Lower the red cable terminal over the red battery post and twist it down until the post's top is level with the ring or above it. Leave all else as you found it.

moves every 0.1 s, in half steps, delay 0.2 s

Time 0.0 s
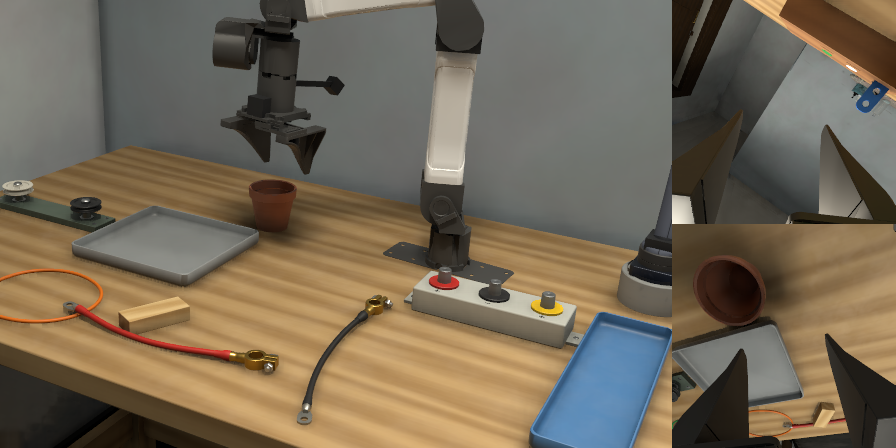C521 R486604572501600498584498446075 L655608435431516429572526436075

hold
R499494483504518502500
R498486458511546507500
R497478421516568511500
R496472384518580514500
R493472361519582518500
R492478349518578519500
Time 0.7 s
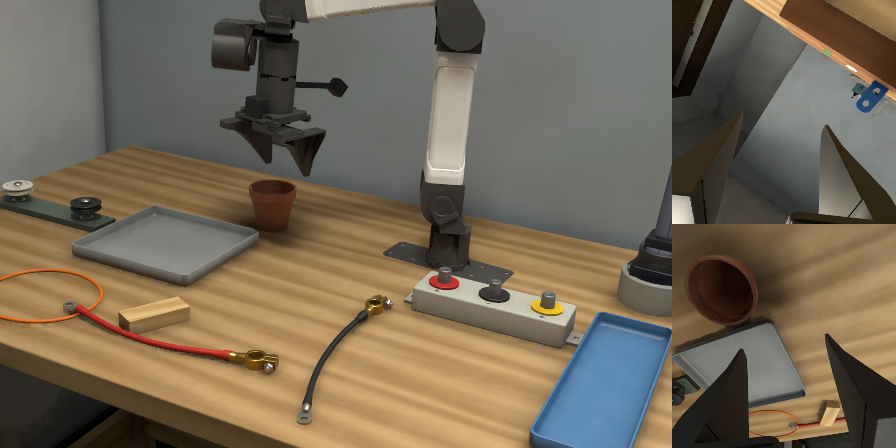C521 R487603568501600500579499439075 L655608435431516429572526436075

R492490347515574519500
R492500347513572520500
R491504345510570523500
R490508343507568525500
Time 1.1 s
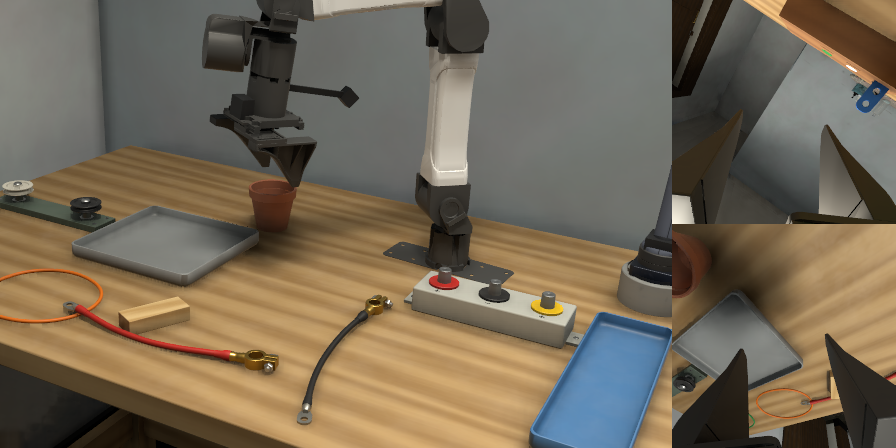C521 R485600548494600507560509421075 L655608435431516429572526436075

R484514340503568530500
R477522333496568534500
R469530329489568539500
R461536325485570542461
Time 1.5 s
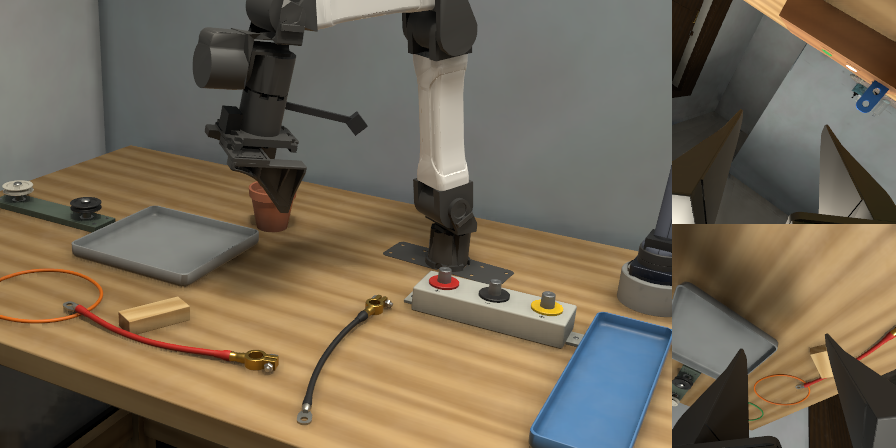C521 R485601525487599511539516409075 L655608435431516429572526436075

R456542319477570546500
R452548314473572546500
R455558325469568545500
R460570344468564540500
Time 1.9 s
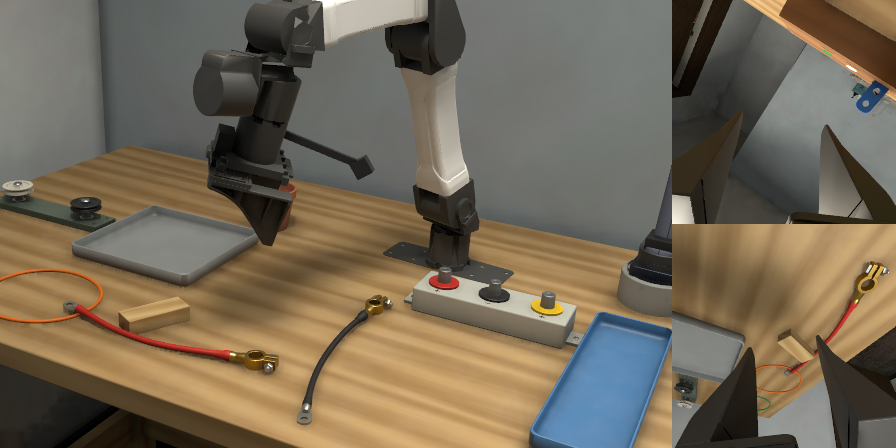C521 R483605502477597512514516402048 L655608435431516429572526436075

R468576378472554532500
R479574415480542523500
R489564450489528516500
R501554482499514506500
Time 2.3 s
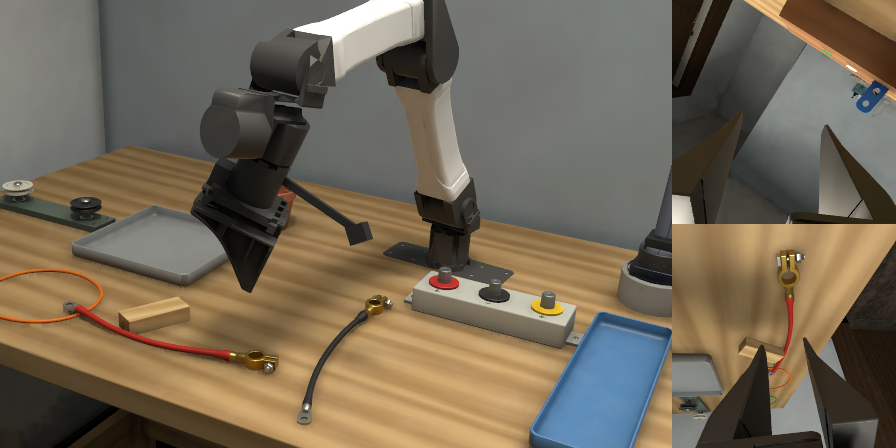C521 R480613481465593508488504401036 L655608435431516429572526436075

R506544498506506501500
R504532502507502499500
hold
hold
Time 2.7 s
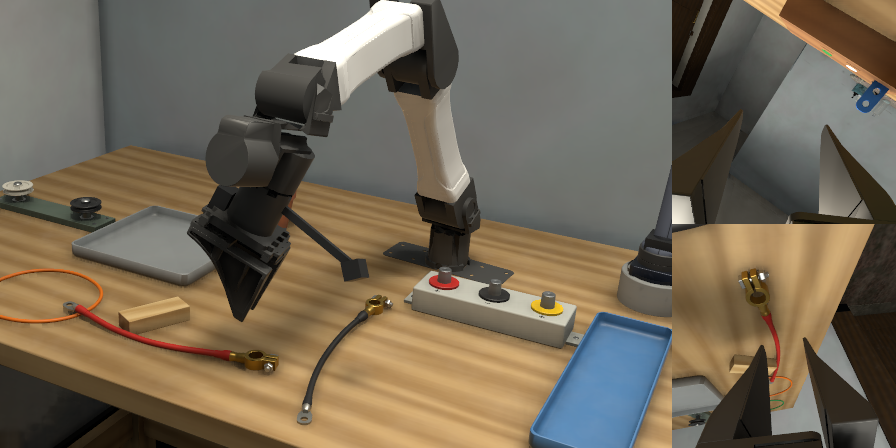C521 R480618475461592507479498402036 L655608435431516429572526436075

R496542508507498499500
R491560515510496500500
R488580520513494497500
R484592525516494495500
R479596522515494496500
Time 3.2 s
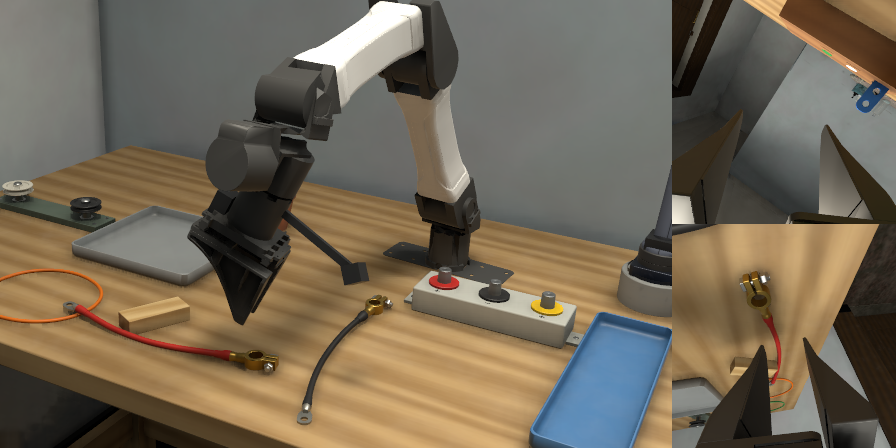C521 R480620476461592507479498402036 L655608435431516429572526436075

R473590521
R474580522512498499500
R479564522509500498500
R485548519509500498500
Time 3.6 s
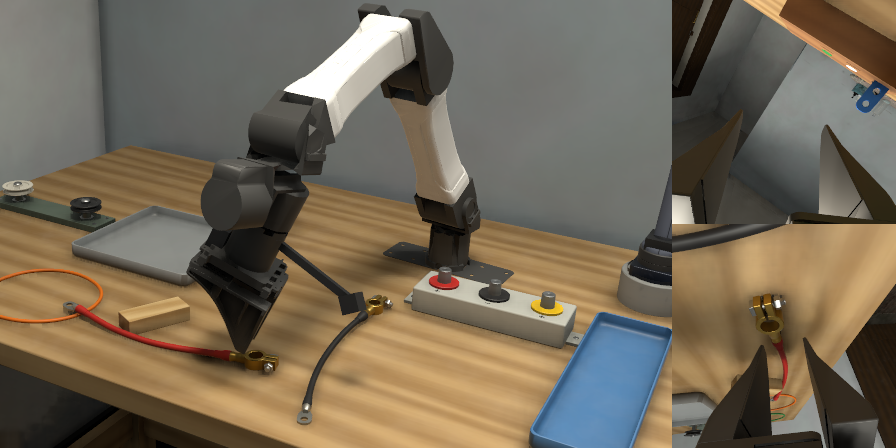C521 R479630478464593511481504402036 L655608435431516429572526436075

R490536520
hold
hold
R495522516507500499500
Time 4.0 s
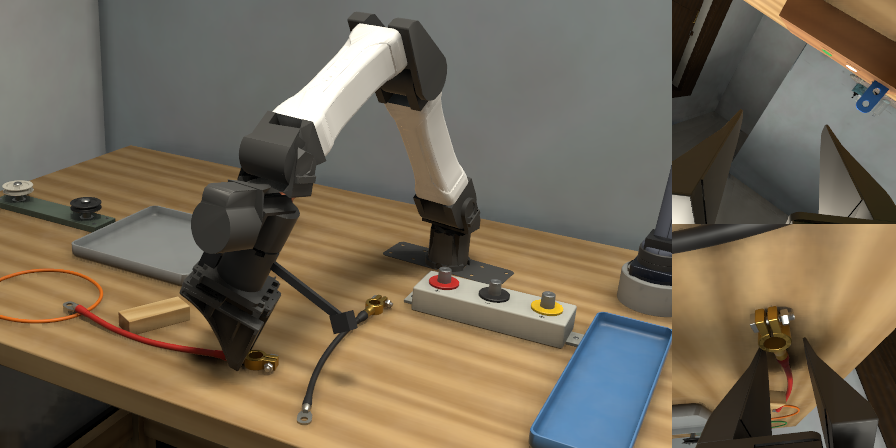C521 R477636479465593513481506402036 L655608435431516429572526436075

hold
R495522516507500499464
hold
hold
R499524511
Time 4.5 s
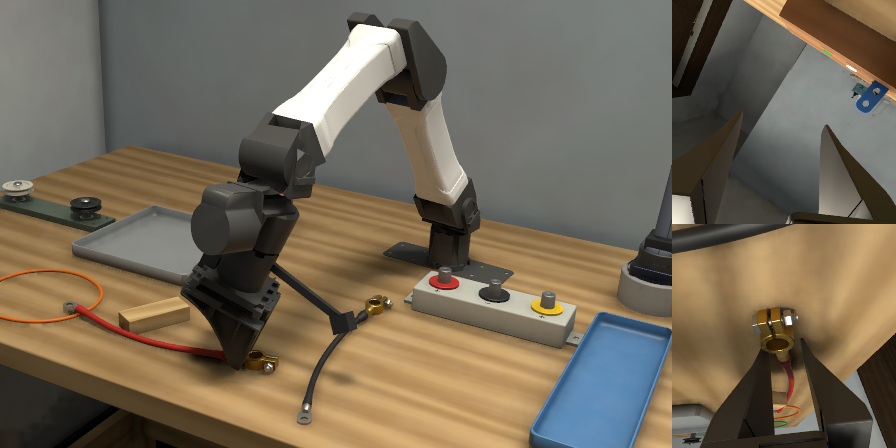C521 R477636480465593514481507402021 L655608435431516429572526436075

R501514512505498496500
R510466513504490495500
R522412516501478492500
R536366517500460490500
R549326520497444492500
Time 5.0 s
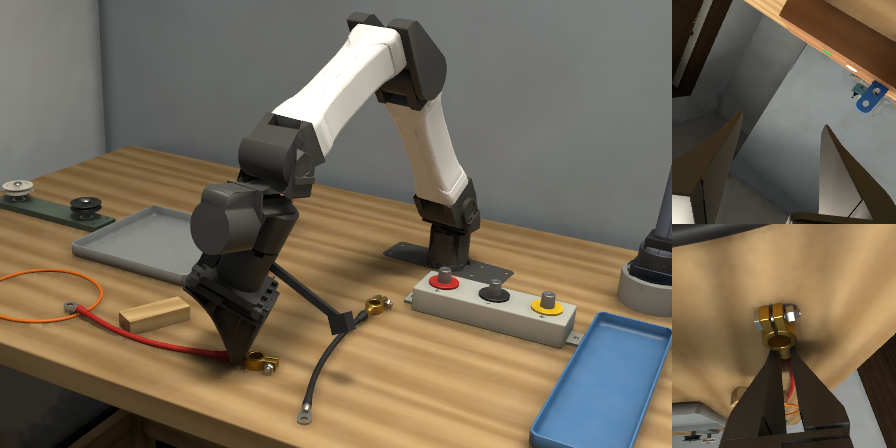C521 R477636480464592513481507402012 L655608435431516429572526436075

R558310523491434495500
R570320534489428496500
R586342545492426496500
R599368552494424495500
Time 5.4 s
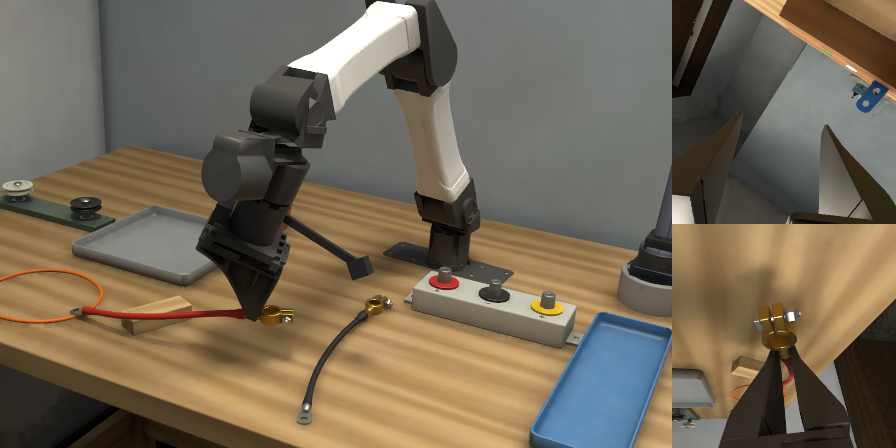C521 R482619483466594507500508400012 L655608435431516429572526436075

R612392562494428495500
R620410576495432496500
R626424584495442496500
R630440589496452498500
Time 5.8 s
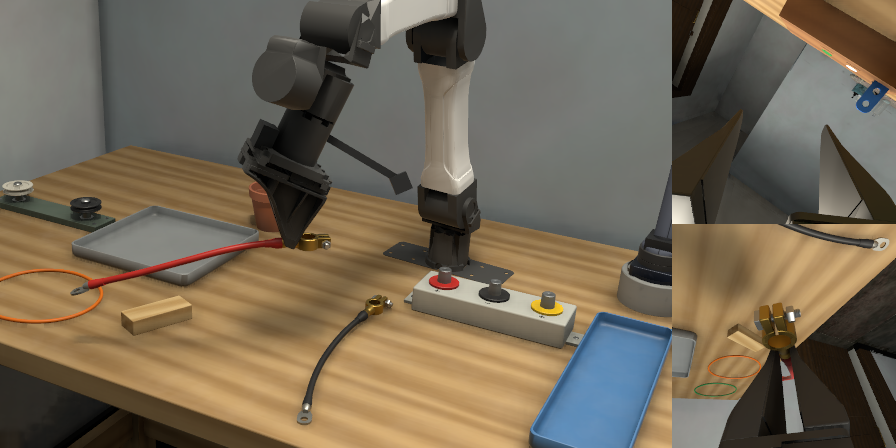C521 R493600489465593492530502404012 L655608435431516429572526436075

R626460594496470501500
R619482598498488504500
R616508597498504504500
R611526591496514505500
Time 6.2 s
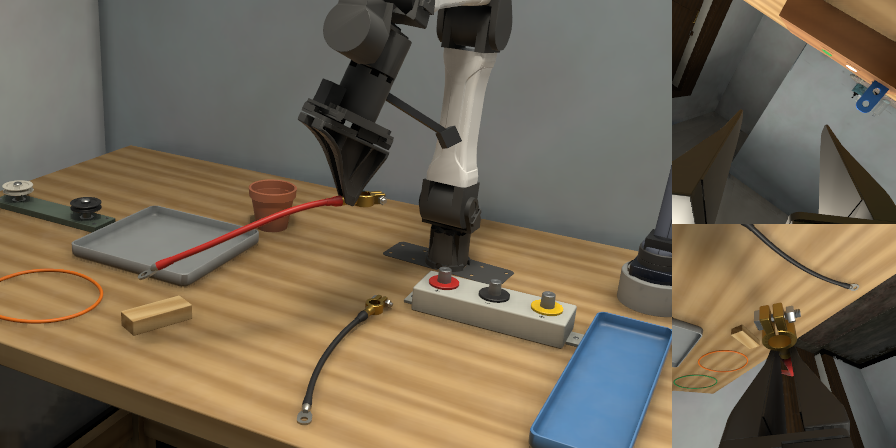C521 R510592501467593481548499412012 L655608435431516429572526436075

R601546571491518507500
R589564552486516508500
R578580538485512507500
R565590528485508507500
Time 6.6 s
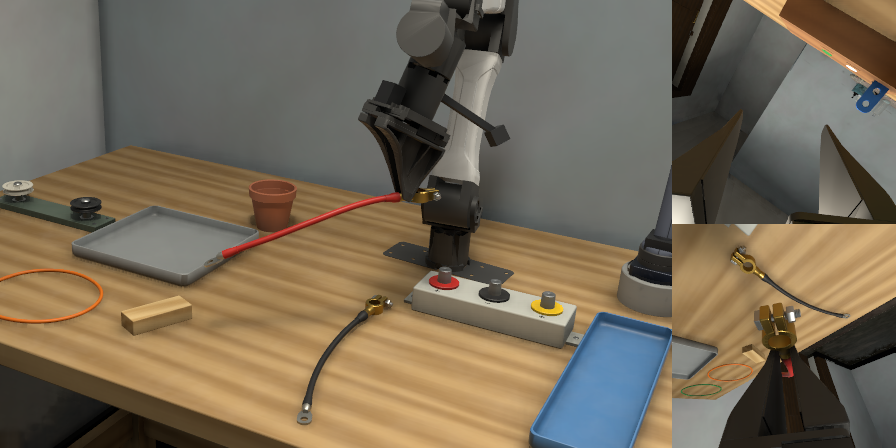C521 R527595514467592478550497414012 L655608435431516429572526436075

R546586517489504506500
R530574512492502506500
R511552507496502505500
R500532503498502507500
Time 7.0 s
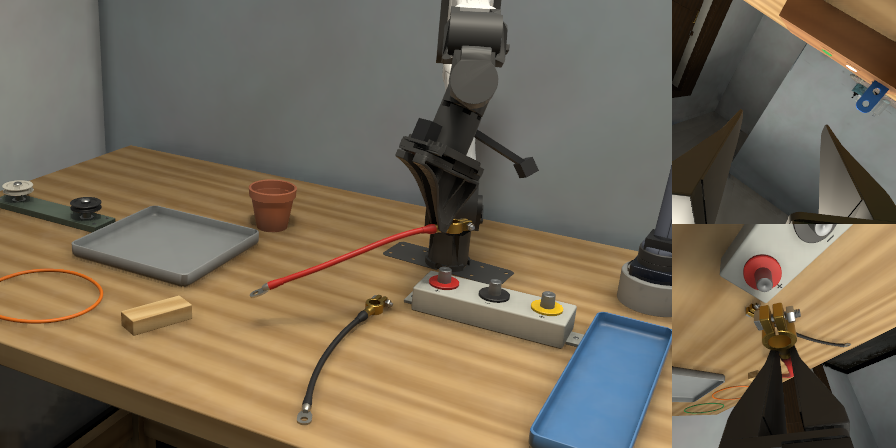C521 R538609522468592477552497415012 L655608435431516429572526436075

R493514498
R492504493
hold
hold
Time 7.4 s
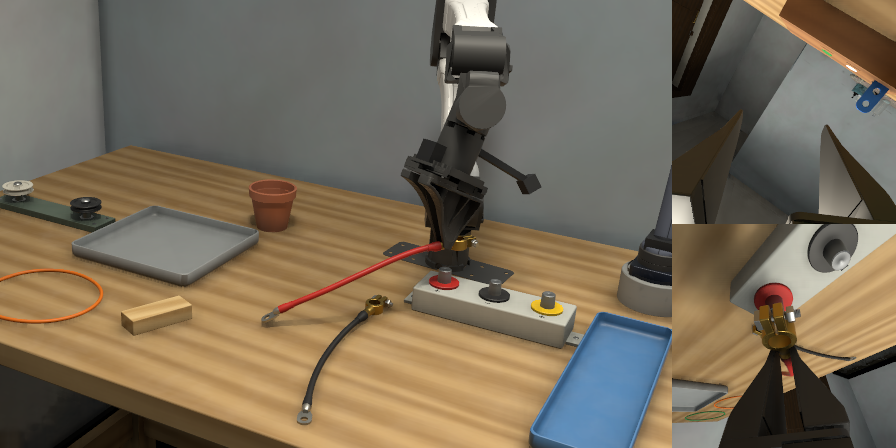C521 R540614524468593479552499415012 L655608435431516429572526436075

hold
hold
hold
hold
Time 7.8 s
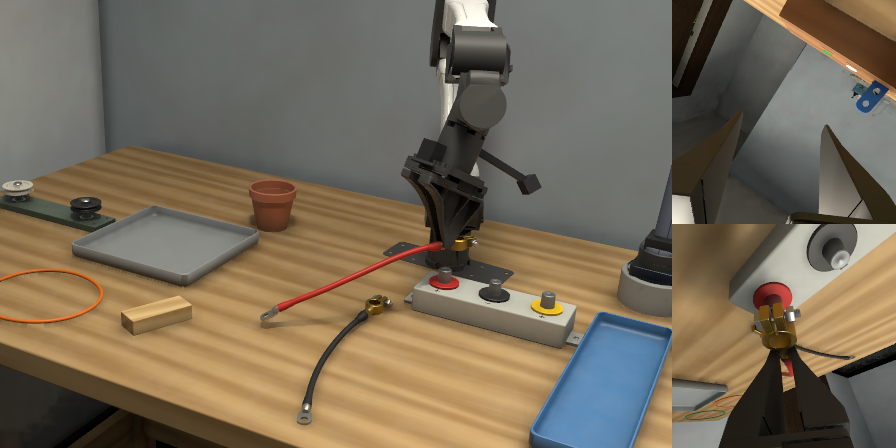C521 R540614524468592478552498415012 L655608435431516429572526436075

R486512485498506504500
R481522479500510503500
R475532481504514502500
R473536485508516501500
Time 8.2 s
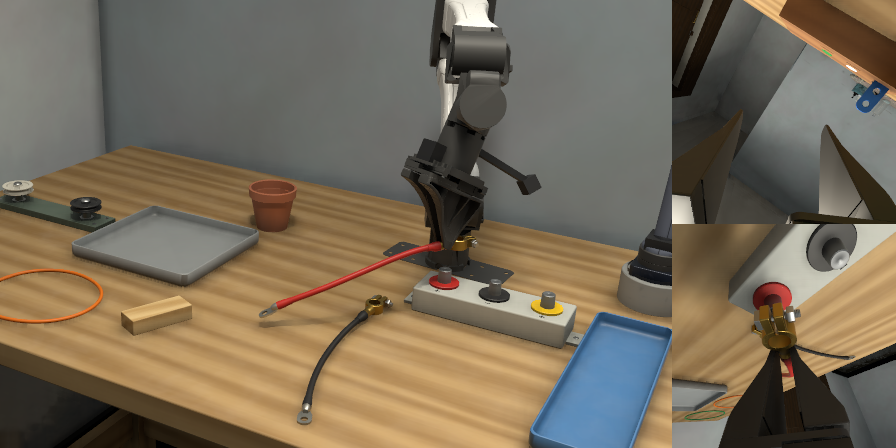C521 R540614523468592478552498415012 L655608435431516429572526436075

R475534491508514501500
R478528494506510501500
R483522498504508502500
R486516501
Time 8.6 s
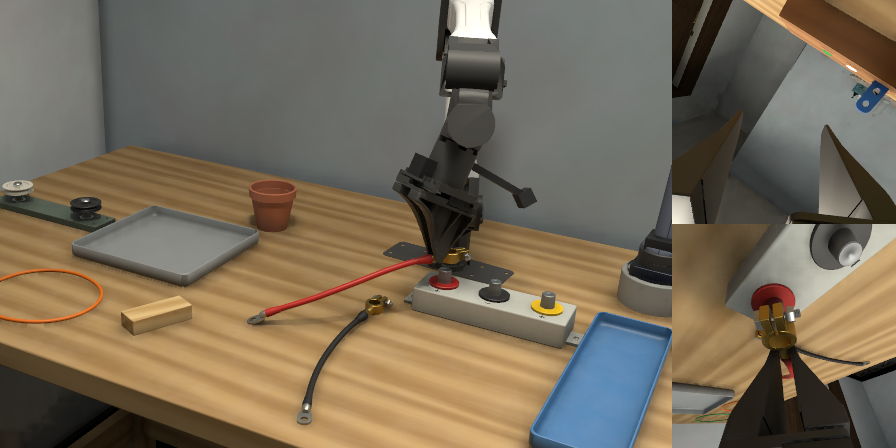C521 R537619522467593486546503411012 L655608435431516429572526436075

R490510500501502502500
hold
hold
hold
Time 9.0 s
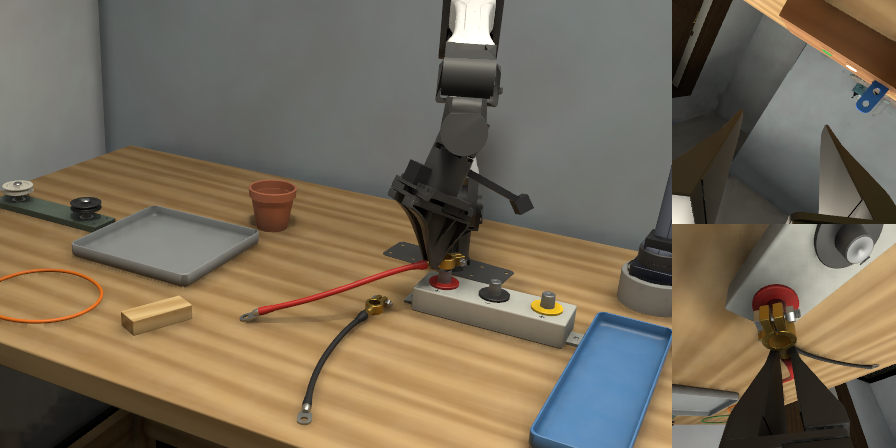C521 R536620523467594488544504410012 L655608435431516429572526436075

R496510495503498500500
R501516494503496500500
R501518492
R501520492
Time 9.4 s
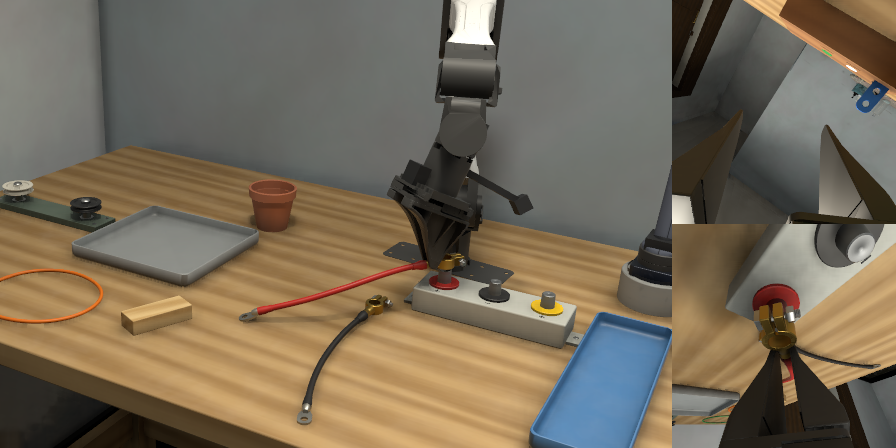C521 R536620523467594489544505410012 L655608435431516429572526436075

R499518493
R499516496
R499518496501496502500
R498514497
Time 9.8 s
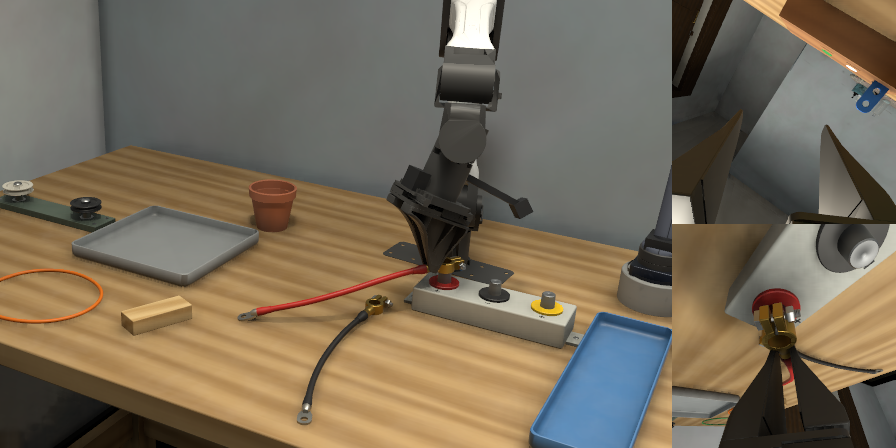C521 R536622522468594490544506410012 L655608435431516429572526436075

hold
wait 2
R493512491493488508500
R492518486490476510500
R501530492492462506500
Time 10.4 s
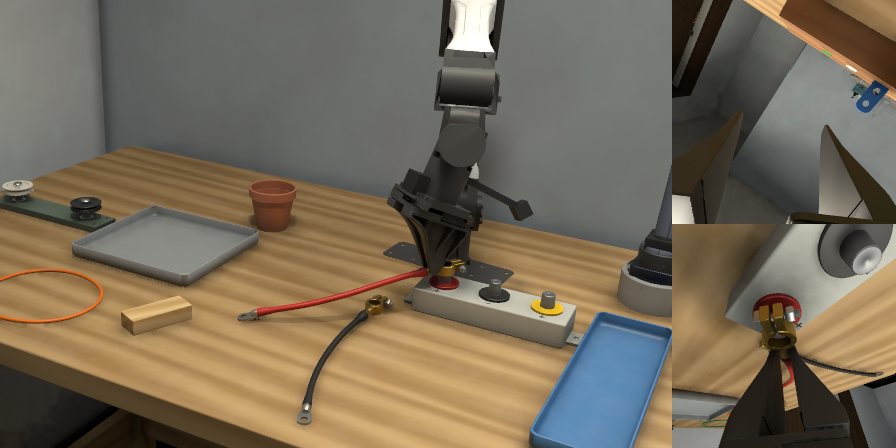C521 R537623523468594490544506411012 L655608435431516429572526436075

R512538499496450501500
R514540505502444496500
R515542509505442494500
R516542511508442491500
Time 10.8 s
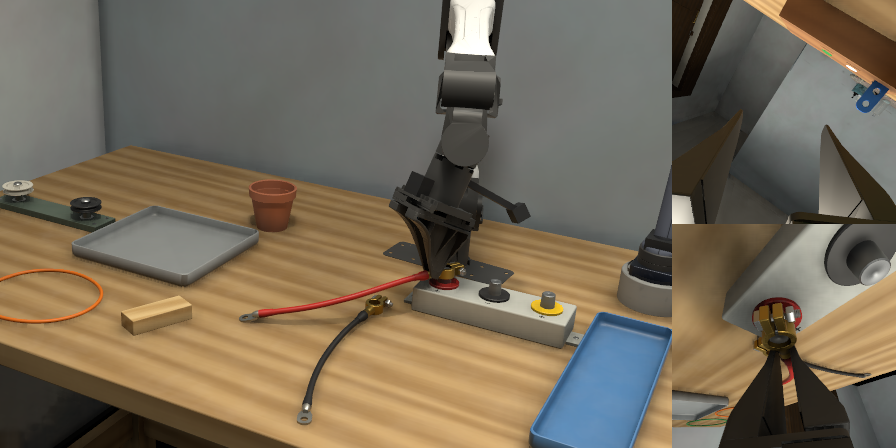C521 R537624522468593484553504415012 L655608435431516429572526436075

R517540512508442491500
R517534515508450491500
R515530519509460493500
R506520521511484494500
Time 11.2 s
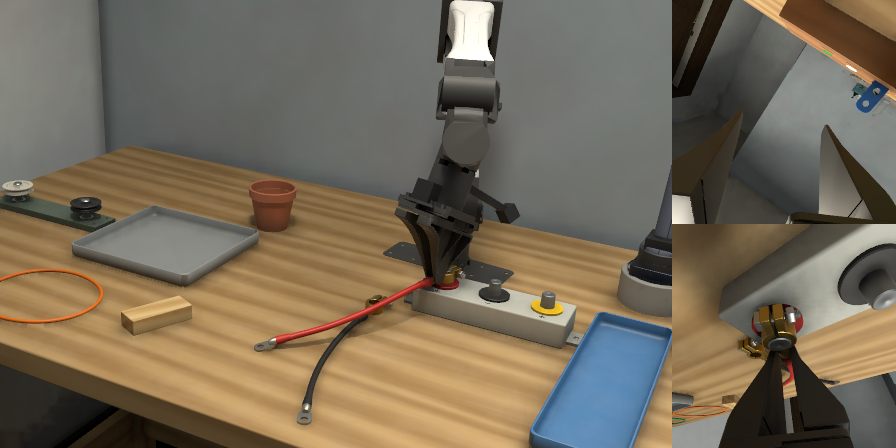C521 R538626521473593476571503429012 L655608435431516429572526436075

R498506520513504497500
R495494509509514498500
R492482496504514499500
R492478493502514499500
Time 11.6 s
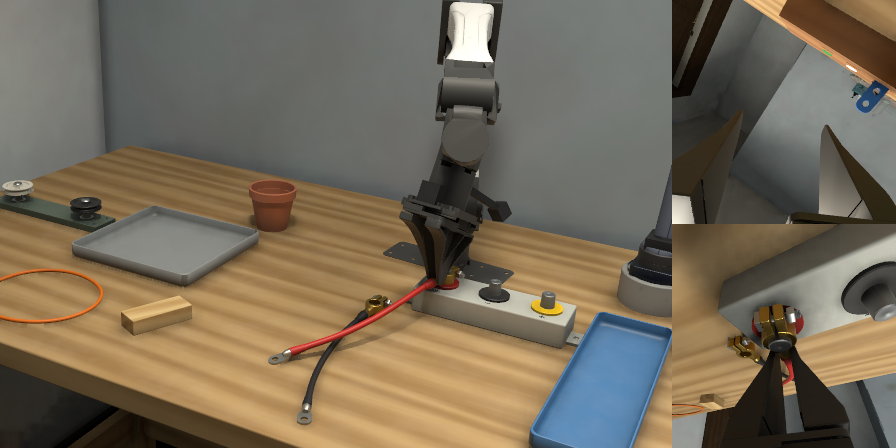C521 R538626521476593473578502438012 L655608435431516429572526436075

hold
hold
R492482493497510502528
hold
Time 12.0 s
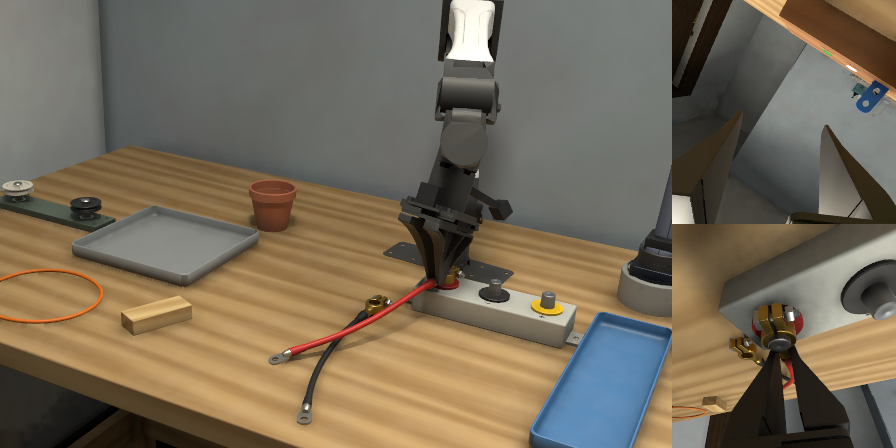C521 R538626521476594476577503436012 L655608435431516429572526436075

hold
R493490498498506501500
R497482512504504502500
R505466536513502500500
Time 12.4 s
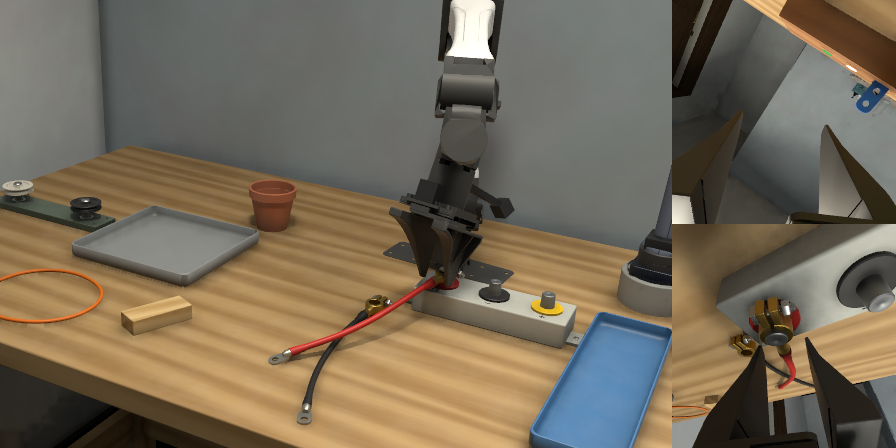C521 R538625520476594476576502435040 L655608435431516429572526436075

R511438550517500502500
R516408551
R516392531505500504500
R512390503492500503500
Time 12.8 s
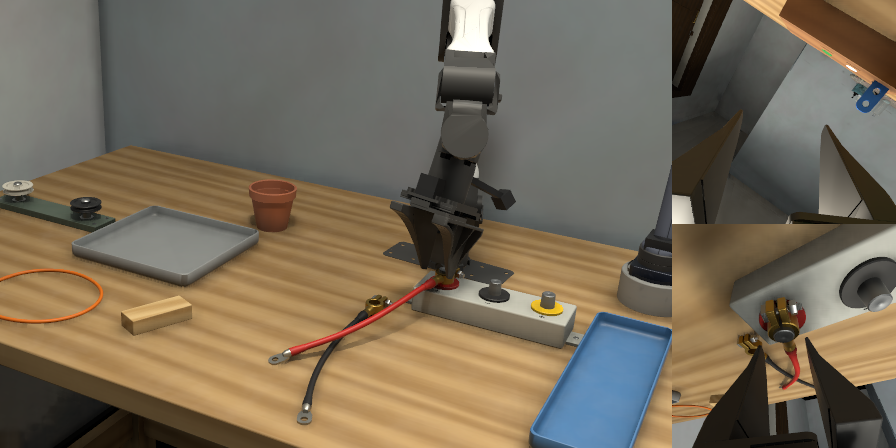C521 R539622523476595479576505435040 L655608435431516429572526436075

R505410491488502504500
R501442492
hold
hold
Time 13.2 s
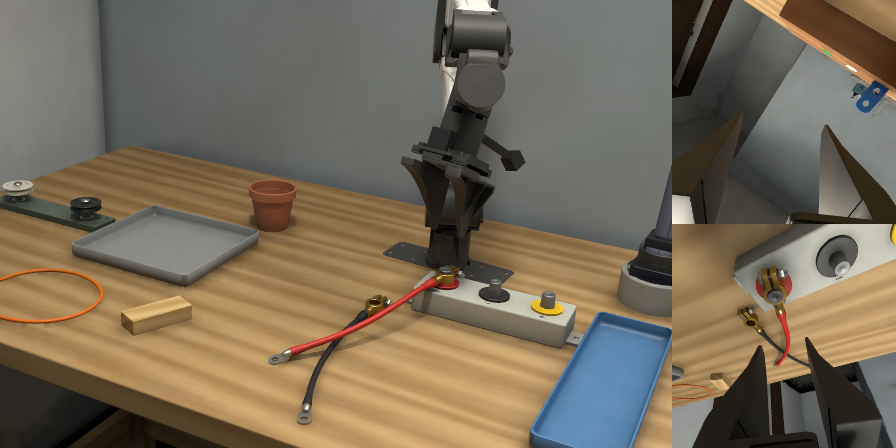C521 R541607522476594474577502437040 L655608435431516429572526436075

hold
hold
hold
hold
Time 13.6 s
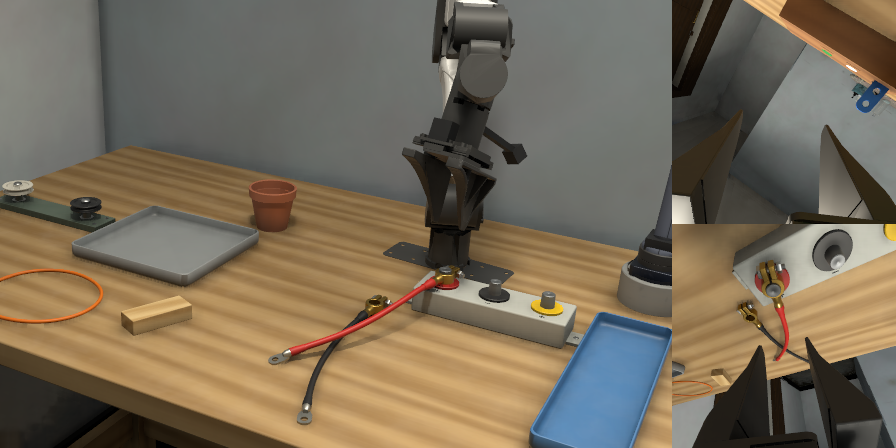C521 R541606523476594474577502436040 L655608435431516429572526436075

hold
hold
hold
hold
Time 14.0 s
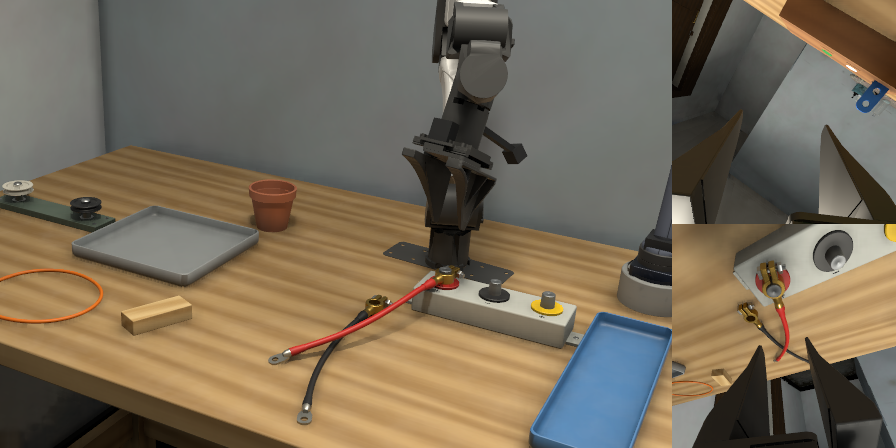C521 R541606523476594474577502436040 L655608435431516429572526436075

hold
hold
